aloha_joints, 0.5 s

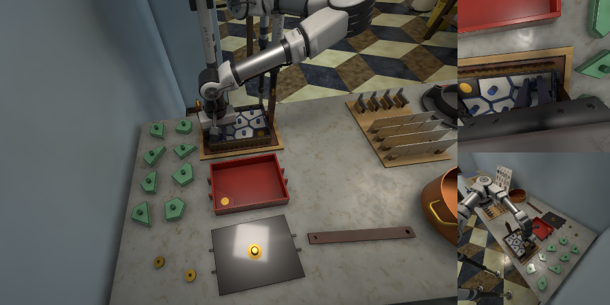R joints -39 99 106 129 93 72 -97, 581 -142 55, 1 0 -100, 13 -99 0, 14. Torso joints 665. Base. Camera 1039 -104 623, -56 -2 -83, 9 99 -9
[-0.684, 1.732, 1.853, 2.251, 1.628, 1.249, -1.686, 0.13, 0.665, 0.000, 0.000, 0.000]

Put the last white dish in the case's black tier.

[-0.684, 1.732, 1.853, 2.251, 1.628, 1.250, -1.686, 0.26, 0.665, 0.000, 0.000, 0.000]
